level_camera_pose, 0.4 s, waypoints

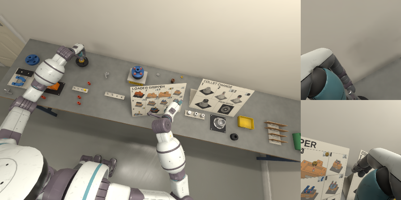R 254 923 291, 23 94 26, 63 -35 69, 119, tips 21 -14 152, 30 130 154, 6 130 155. L -465 1064 797, 0 99 16, -12 16 -98, 0, tips 22 -44 152, 24 -69 155, 9 -56 78. Base. Camera 1169, 10 93 35, 99 -11 0
R563731323523594526563465569119t500500500i500500500m500500500 L384766449500599516488516402000t500500500i500500500m500500500 B500500500

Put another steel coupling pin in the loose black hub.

L384767449t501492497i501508497
